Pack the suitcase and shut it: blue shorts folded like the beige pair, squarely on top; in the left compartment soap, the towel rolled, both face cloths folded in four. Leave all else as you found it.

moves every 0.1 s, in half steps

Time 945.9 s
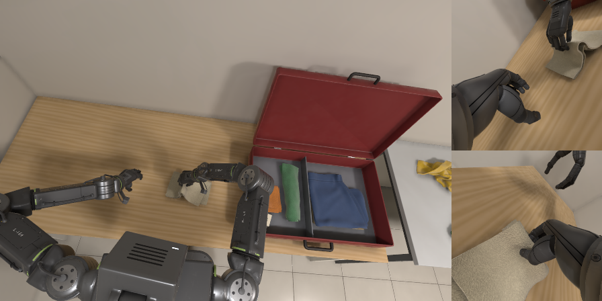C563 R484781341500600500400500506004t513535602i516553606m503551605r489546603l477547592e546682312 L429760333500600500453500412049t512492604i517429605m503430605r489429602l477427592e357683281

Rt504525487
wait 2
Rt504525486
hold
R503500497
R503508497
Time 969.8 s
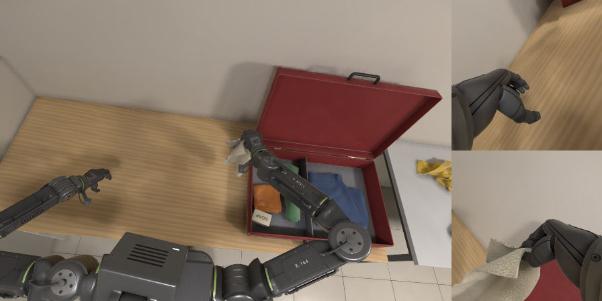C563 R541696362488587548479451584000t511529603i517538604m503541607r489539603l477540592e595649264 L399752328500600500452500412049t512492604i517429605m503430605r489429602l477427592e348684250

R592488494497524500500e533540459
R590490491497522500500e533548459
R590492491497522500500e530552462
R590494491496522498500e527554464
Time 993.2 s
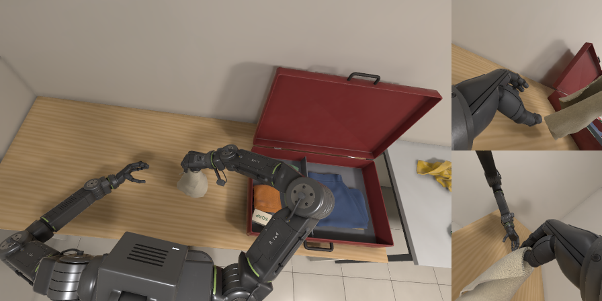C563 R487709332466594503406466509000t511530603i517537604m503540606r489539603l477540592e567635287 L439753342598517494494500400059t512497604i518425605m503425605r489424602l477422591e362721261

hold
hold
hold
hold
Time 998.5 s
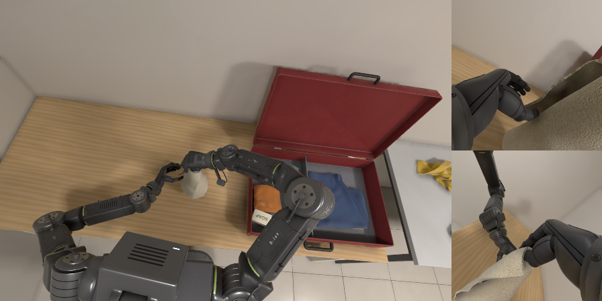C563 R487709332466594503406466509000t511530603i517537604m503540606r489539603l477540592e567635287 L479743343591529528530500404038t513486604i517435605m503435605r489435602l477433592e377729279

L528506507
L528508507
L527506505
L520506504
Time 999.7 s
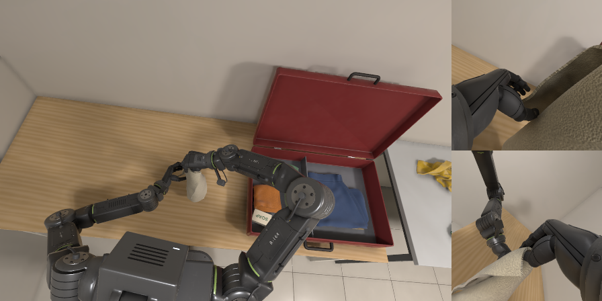C563 R487709332466594503407466509000t511530603i517537604m503540606r489539603l477540592e567635287 L485745345591529528530500404038t513486604i517435605m503435605r489435602l477433592e383732282

hold
hold
hold
hold
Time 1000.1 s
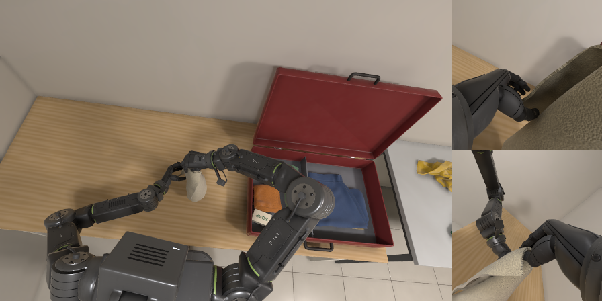C563 R487709332466594503406466509000t511530603i517537604m503540606r489539603l477540592e567635287 L485745345591529528530500404038t513486604i517435605m503435605r489435602l477433592e383732282

hold
hold
hold
hold
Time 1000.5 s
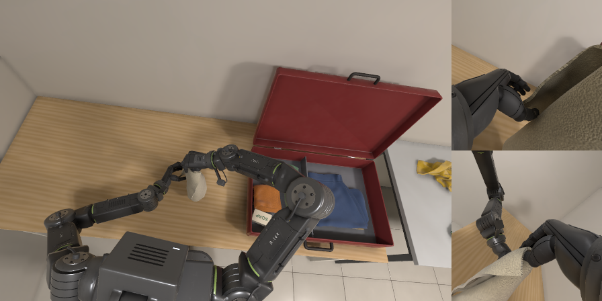C563 R487709332466594503406466509000t511530603i517537604m503540606r489539603l477540592e567635287 L485745345591529528530500404038t513486604i517435605m503435605r489435602l477433592e383732282

hold
hold
hold
hold
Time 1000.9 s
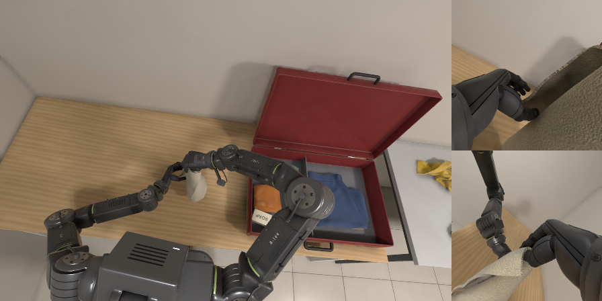C563 R487709332466594503406466509000t511530603i517537604m503540606r489539603l477540592e567635287 L485745345591529528530500404038t513486604i517435605m503435605r489435602l477433592e383732282

hold
hold
hold
hold
Lt500499500i500502500m500501500r500502500
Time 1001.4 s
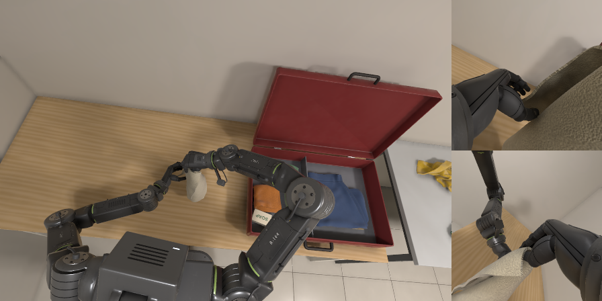C563 R487709332466594503406466509000t511530603i517537604m503540606r489539603l477540592e567635287 L485745345591529528530500404038t513486604i517435605m503435605r489435602l477433592e383732282

Lt500495500i500505500m500505500r500505500l500504500
Lr500505500
Li500505500m500505500r500505500
Lt500496500i500505500m500505500r500505500l500504500
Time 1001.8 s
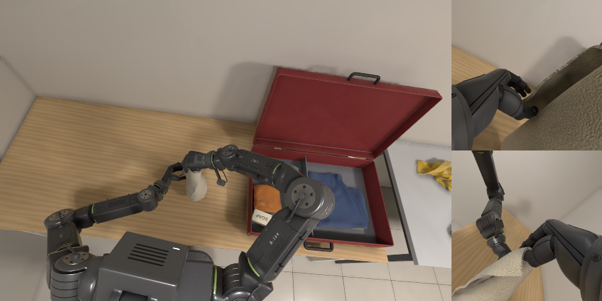C563 R487709332466594503406466509000t511530603i517537604m503540606r489539603l477540592e567635287 L485745345591529528530500404028t513482604i517441605m503441605r489440602l477437592e383732282

Lt500496500i500505500m500504500r500505500l500504500
Lt500496500i500505500m500504500r500505500l500504500
Lt500496500i500505500m500505500r500505500l500505500
Lt500496500i500505500r500505500l500505500
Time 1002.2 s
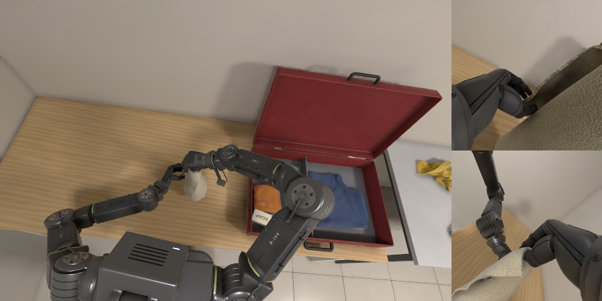C563 R487709332466594503406466509000t511530603i517537604m503540606r489539603l477540592e567635287 L485745345591529528530500404018t513477604i517447605m503446605r489446602l477442592e383732282

Lt500496500i500505500m500505500r500505500l500505500
Lt500496500i500505500m500505500r500505500l500506500
Lt500496500i500505500m500505500r500505500l500506500
Lt500495500i500505500m500505500r500505500l500506500
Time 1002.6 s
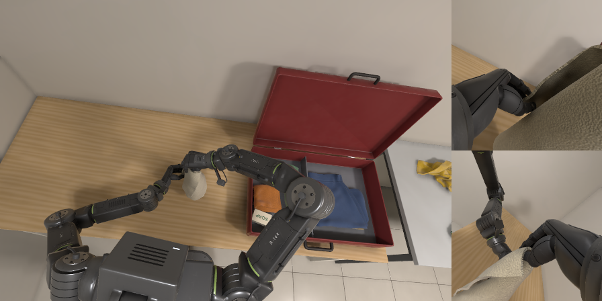C563 R487709332466594503406466509000t511530603i517537604m503540606r489539603l477540592e567635287 L485745345591529528530500404008t513473605i517453606m503452605r489452602l477449592e383732282

Lt500495500i500506500m500505500r500506500l500506500
Lt500495500i500506499m500505500r500506500l500506500
Lt500495500i500506499m500505500r500506500l500506500
Lt500494500i500506498m500505500r500505500l500506499
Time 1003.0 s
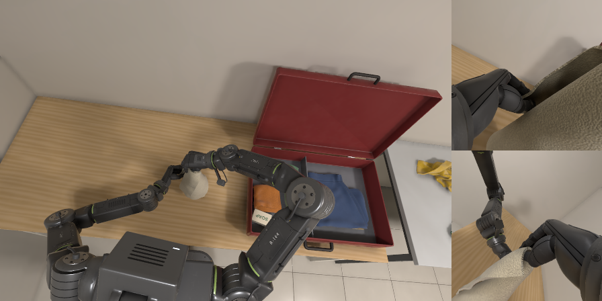C563 R487709332466594503406466509000t511530603i517537604m503540606r489539603l477540592e567635287 L485745345591529528530500404001t513470605i518456606m503457606r489459603l476456592e383732282

Lt500492499m500506500l501505499
Lt501487496i499508497m500503498
Lt503474489i498515494m501507496
Lt505464481i497521490m502510494
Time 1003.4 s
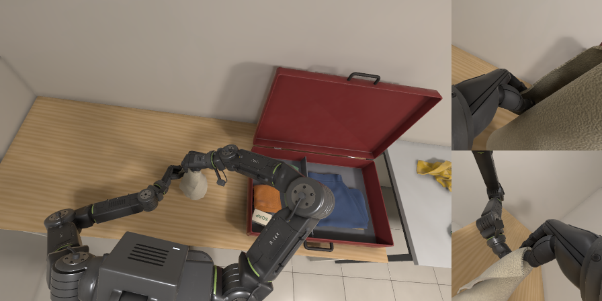C563 R487709332466594503406466509000t511530603i517537604m503540606r489539603l477540592e567635287 L485745345591529528530500404000t512468605i518456606m503458606r489461603l477460591e383732282

Lt505464480i497522489
hold
hold
hold
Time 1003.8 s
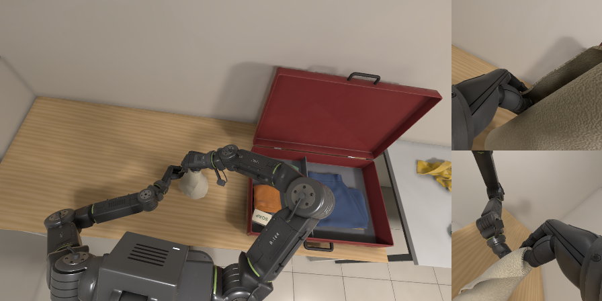C563 R487709332466594503406466509000t511530603i517537604m503540606r489539603l477540592e567635287 L485745345591529528530500404000t512467605i519456606m502459606r489462603l477460591e383732282

hold
hold
hold
hold
hold
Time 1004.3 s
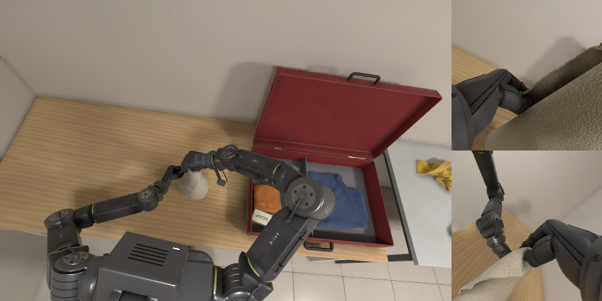C563 R487709332466594503406466509000t511530603i517537604m503540606r489539603l477540592e567635287 L485745345591529528530500404000t512467605i519456606m502459606r489462603l477460591e383732282

hold
hold
hold
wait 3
R496502496 L491494505500510508500
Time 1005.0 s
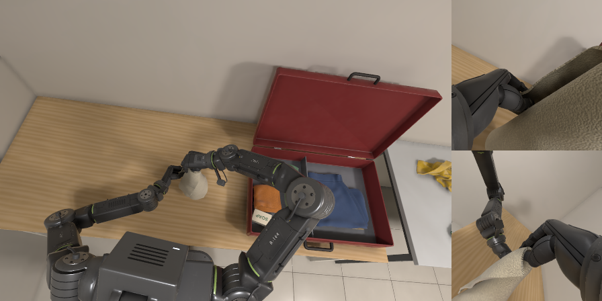C563 R487709332466594503406466509000t511530603i517537604m503540606r489539603l477540592e567635287 L485745345591529528529500404000t512467605i519456606m502459606r489462603l477460591e383732282

R495504494500500497500 L485490514499520514500e467420555
R493504493e500506506 L479484522499528520500e457360592
R493504493e503508506 L473484527496532522500e462322603
R493504493500500497500e504510504 L468484530496532525500e476314592
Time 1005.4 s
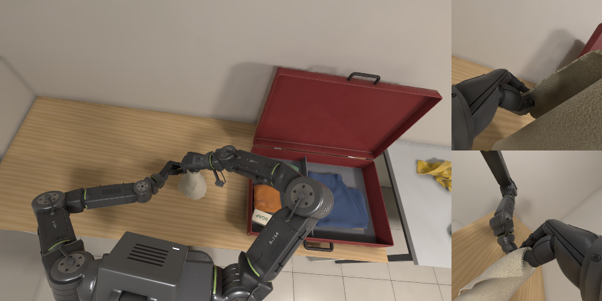C563 R486710331467594503406467509000t511530603i517537604m503540606r489539603l477540592e567636287 L482743347591538514515502401000t512467605i519456606m502459606r489462603l477460591e378715293

R495504491500500497500e501508504 L465486530496532525500e489328570
R495504491500500497500e500506506 L466484528496532525500e502348552
R492504491500500497500e498506507 L469482526496532525500e510370537
R492504491500500497500e495504507 L474482524500532527500e514394527
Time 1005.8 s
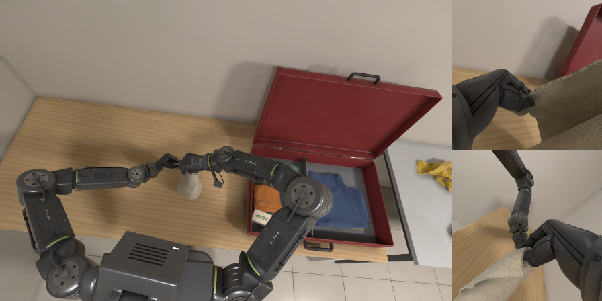C563 R485711330469595503406469509000t511530603i517537604m503540606r489539603l477540592e568637288 L477741351587550498497501400000t512467605i519456606m502459606r489462603l477460591e376691302

R492506491500500497500e493502507 L479482522505534526500e516418520
R493506493500500497500e490500507 L485482519509534524500e516436515
R490506493500500497500e490500507 L488480516510536523500e516450512
R490506493500500497500e488500508 L489480515512536522500
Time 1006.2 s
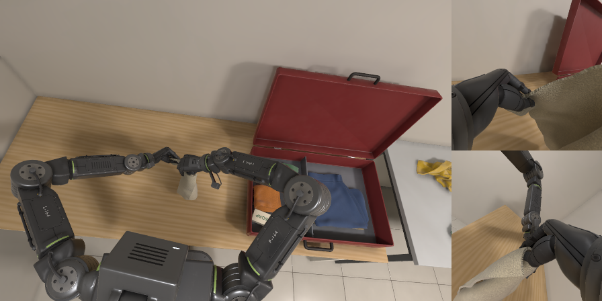C563 R483712330470595503405470509000t511530603i517537604m503540606r489539603l477540592e567637289 L475739354577561484477504403000t512467605i519456606m502459606r489462603l477460591e378679305

R490506493500500497500e488500508 L492482515510536520500
R490506493500500497500e488500508 L492482515510534520500e512488508
R492506494500500497500e488500508 L492482515510534520500e510500507
R492506494500500497500e488500508 L491482514512534522500e508508506
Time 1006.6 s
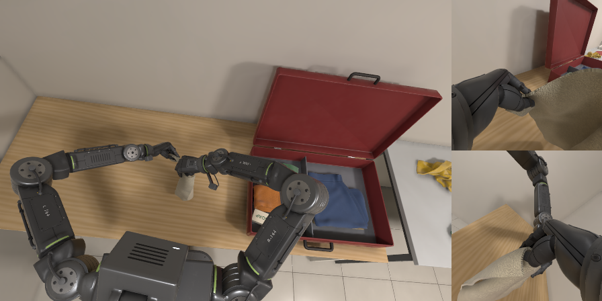C563 R482713329472596503405472509000t511530603i517537604m503540606r489539603l477540592e565636290 L473736357566571474458506409000t512467605i519456606m502460606r489462603l477460591e380676306

R490506493500500497500e488500508 L491482514512534522500e510514507
R490506493500500497500e487500507 L492482512512536522500e515512511
R490506493500500494500e486498508 L495482513512536522500
R490508493e483498508 L498482513515536519500
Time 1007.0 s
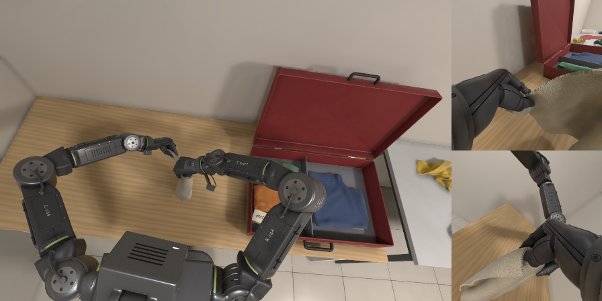C563 R480715328474597502404474510000t511530603i517537604m503540606r489539603l477540592e563636290 L471734359551580468440506420000t512468605i519456606m502460605r489462603l477460591e382677307

R490508493500500494500e481496509 L500480511518534516500
R489508494500500494500 L502480509521534514500
R488508492500500494500 L505478509522534512500
R486508494500500494500 L507480507525534512500
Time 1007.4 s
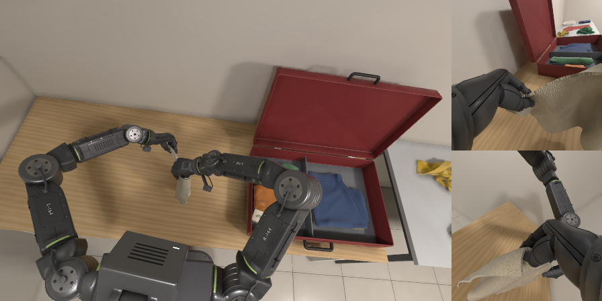C563 R479716327477597502403477510000t511530603i517537604m503540606r489539603l477540592e560635292 L471731361538587468426509434000t512468605i519456606m502460605r489462603l477460591e385677309

R488510492500500494500 L505480509525534512500
R488510492499500493500 L507480507524534514500
R488508492 L507480507524536514500
R486508494500500494500 L507480507524536514500
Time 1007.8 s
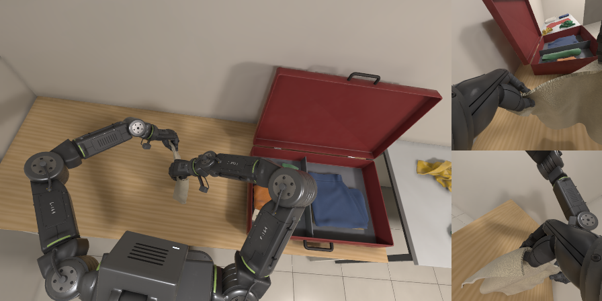C563 R476718327480598502402480510000t511530603i517538604m503540606r489539603l477540592e557634293 L472728363526593474413511451000t513468605i519456606m502460605r489462603l477460591e389676311

R487508495500500494500 L507480505522534512500
R487508495500500494500 L508482503522532509500
R489508494499500493500 L508482503524528505500
R489508494499500493500 L511484500524528502500
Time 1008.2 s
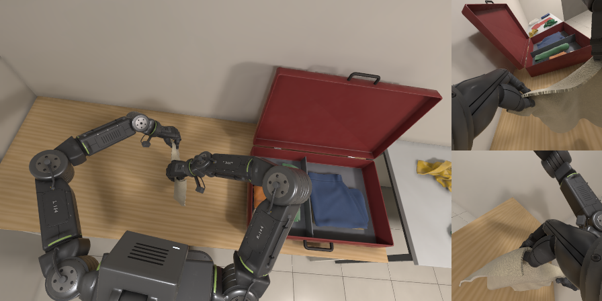C563 R475719326484599501402484510000t511530603i517538604m503540606r489539603l477540592e553633294 L473726365518597483406512469000t513468605i519456606m502460605r489462603l477460591e392676313

R489510494500500494500 L510484499524526502500e515492508
R487510495500500494500 L510484499524526502500e515492508
R487510495500500494500 L511484500524526502500
R487508495500500494500 L513486499524526502500
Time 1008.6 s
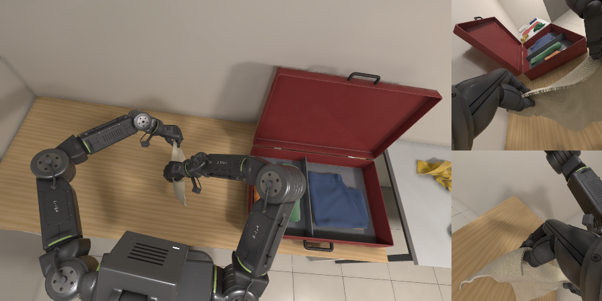C563 R473721326487599501401487510000t511530603i517538604m503540606r489539603l477540592e549632294 L474724365515599494402514485000t513468605i519456606m502460605r489462603l477460591e393675314

R489508494500500494500 L511486498521526502500
L509490498515518502500
R496502496500500497500
hold
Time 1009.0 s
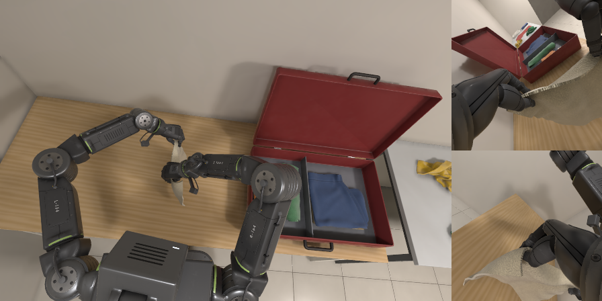C563 R471722325489599501401489510000t511530603i517538604m503540606r489539603l477540592e546632295 L475722366514599500401514495000t513468605i519456606m502460605r489462603l477460591e395675314

hold
hold
hold
hold
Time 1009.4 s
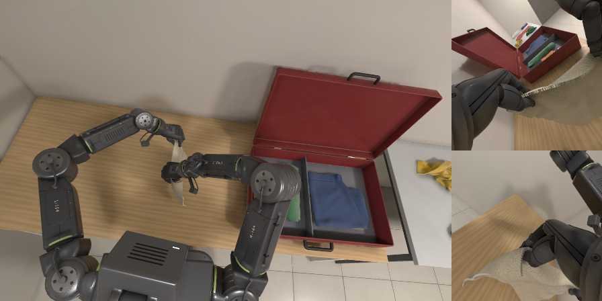C563 R471722325490599501401490510000t511530603i517538604m503540606r489539603l477540592e545632295 L475722366514599500401514495000t513468605i519456606m502460605r489462603l477460591e395675314

hold
hold
hold
hold
hold
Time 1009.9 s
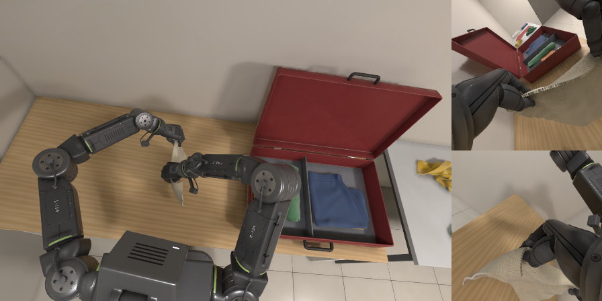C563 R471722325490599501401489510000t511530603i517538604m503540606r489539603l477540592e545632295 L475722366514599500401514495000t513468605i519456606m502460605r489462603l477460591e395675314

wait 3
R501500499 L500500497
R503508497499506499500 L501508499500500503500
R506518497500512497500 L504520499500502506500
R507526496499518496500 L506528500501502507500
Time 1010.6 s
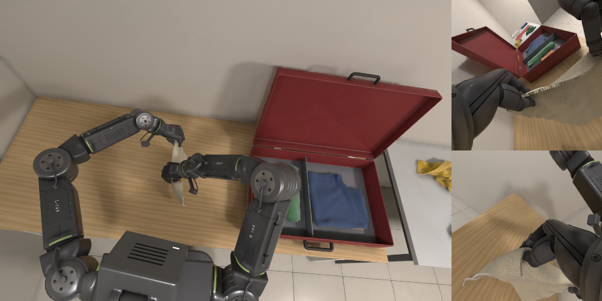C563 R471723325490600501401490512000t511530603i517538604m503540606r489539603l477540592e545632295 L475724366513599500401513495000t513468605i519456606m502460605r489462603l477460591e395675314

R507528496499520496500 L508532500501500507500
R509528498499520496500 L511532500500500508500
R511528498500520497500 L514532501500500508500
R519528497500518497500 L518530499500500508500
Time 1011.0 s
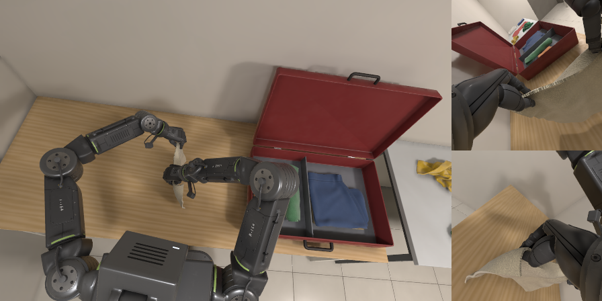C563 R473728325492600501403492523000t511530603i517538604m503540606r489539603l477540592e545634297 L477729366508600500400508496000t513468605i519456606m502460605r489462603l477460591e398677316

R524528497501516499500 L526530498501500507500
R531528496501514499500 L531530498501500507500
R536528494501514499500 L535528497501500507500
R538528494500512500500 L538530497501500507500e543506512
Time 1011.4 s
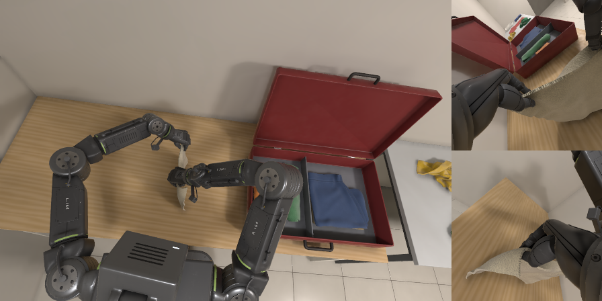C563 R477733325493600502405493531000t511530603i517538604m503540606r489539603l477540592e550638298 L481734367504600500400504496000t513468605i519456606m502460605r489462603l477460591e403678317

R538528494500512500500 L540530496500500506500e548506513
R538528494500512500500 L540530496500500506500
R538528494500512500500 L540530496500500506500
R540530496 L540530496
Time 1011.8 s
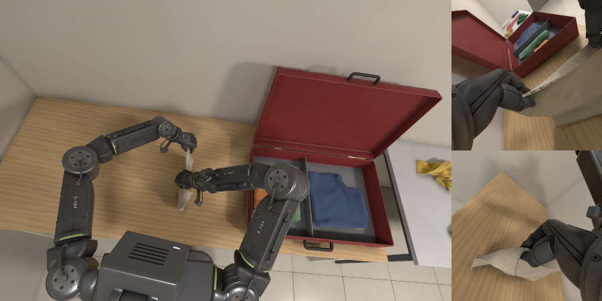C563 R483738325493600503408493538000t511529603i517538604m503540606r489539603l477540592e557642298 L487739366501600500400501496000t513468605i519456606m502460605r489462603l477460591e410679319

R540532496 L540530496
R540534496 L541532495
R541534495r500499499 L541532495
R541534495 L541534495
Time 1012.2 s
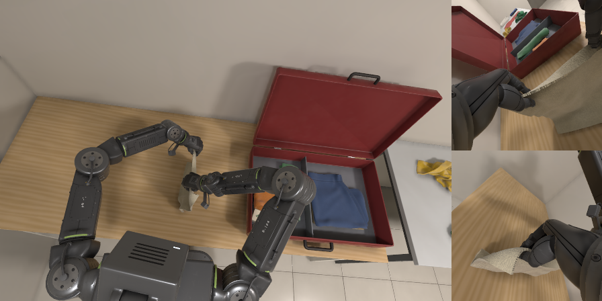C563 R490743324493600503408493540000t511529603i517538604m503540606r489539603l477540592e564648298 L494745366500600499400500496000t513468605i519456606m502460605r489462603l477460591e417683320

R541534495 L541534495
R541534495e540538493 L540534496
R540534496e541542492 L538532494
R537530496500502497500e536538492 L537530496
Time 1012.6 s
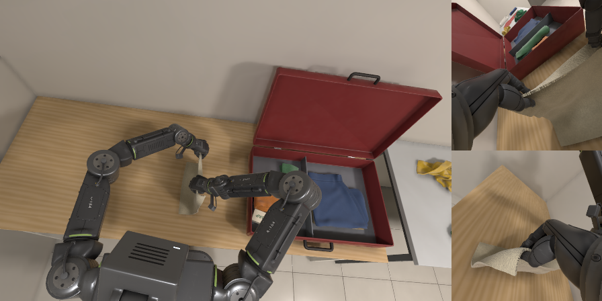C563 R497749324493600503408493539000t511529603i517538604m503540606r489539602l477540592e570654297 L501750366500600499400500496000t513468605i519456606m502460605r489462603l477460591e423687320

R534528496499502496500e529532493 L534528496
R531528496e521528494 L531526496
R528526496497500494500e517526495 L530526494
R527526497e517524495 L528526496
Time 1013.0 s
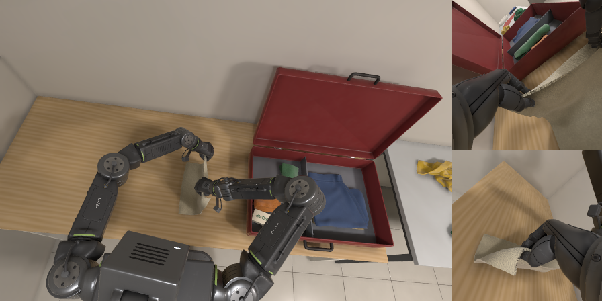C563 R502754323495600502409495540000t511529603i517538604m503540606r489539602l477540592e575659295 L506755365500600499400500496000t513468605i519456606m502460605r489462603l477460591e430690319

R527526497497500494500e517522495 L528526496
R527526497e514522495 L527526497
R527526497497500494500e514522495 L527524497
R527526497 L527524494
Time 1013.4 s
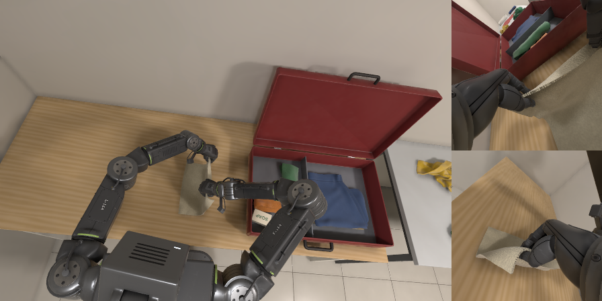C563 R507758323498600501408497540000t511529603i517538604m503540606r489539602l477540592e579663294 L511760365500600499400500496000t513468605i519456606m502460605r489462603l477460591e436694318

R526524495497500494500 L526522495
R517518495 L517516495
R507508496500500497500
R500502497
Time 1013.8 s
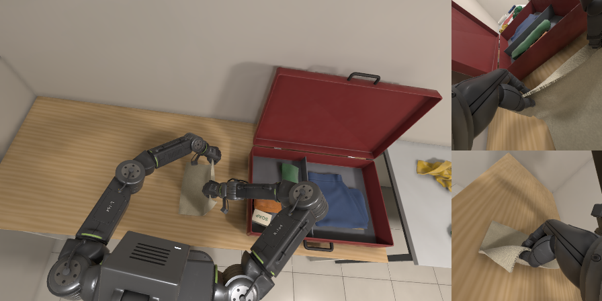C563 R511761323500600500408500540000t511529603i517538604m503540606r489539602l477540592e580665293 L515763365500600499400500496000t513468605i519456606m502460605r489462603l477460591e441697317

hold
L497498497
hold
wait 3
R494498497 L496496496
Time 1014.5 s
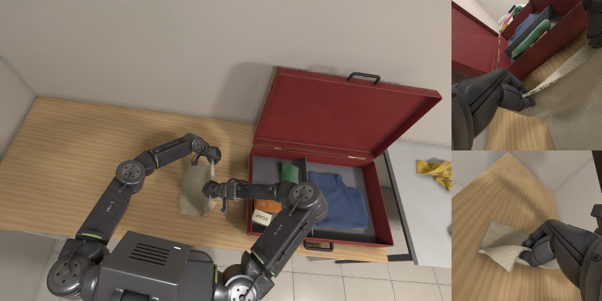C563 R511762323500600500408500540000t511529603i517538604m503540606r489539602l477540592e580665293 L515763365500600500400500496000t513468605i519456606m502460605r489462603l477460591e441697317

hold
hold
R497500497
L497498497
hold
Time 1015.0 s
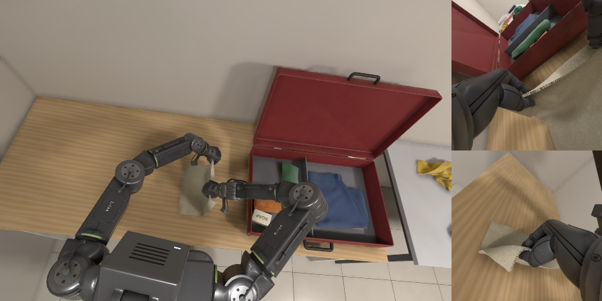C563 R511762323500600500408500540000t511529603i517538604m503540606r489539602l477540592e580665293 L515763365500600500400500496000t513468605i519456606m502460605r489462603l477460591e441697317

R493502498499500496500e491504508 L493500498501500499500
R484506501496500490500 L484506501502500493500
R474510502494500484500 L476510503502500490500
R467514506494500481500e453504538 L470514506501500486500
